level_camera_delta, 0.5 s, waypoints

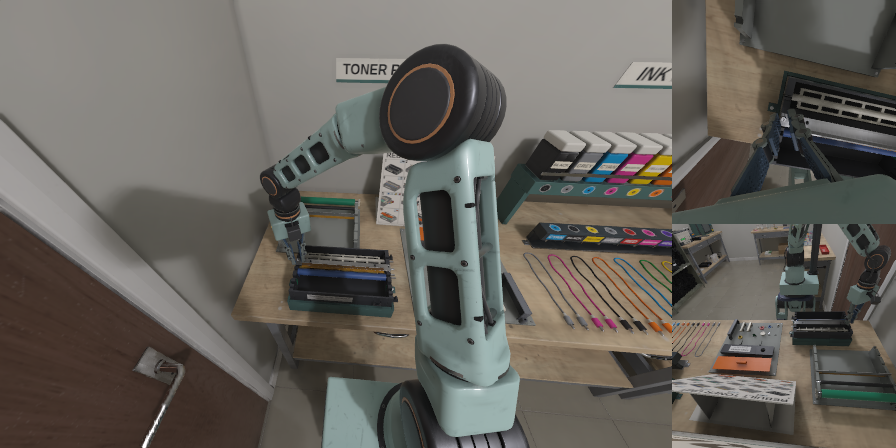R -120 556 420, 0 100 0, 92 0 39, 16. Base. Camera 1562, 0 70 71, 100 0 0

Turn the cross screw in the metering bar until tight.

R500501500500500500492 B500500500
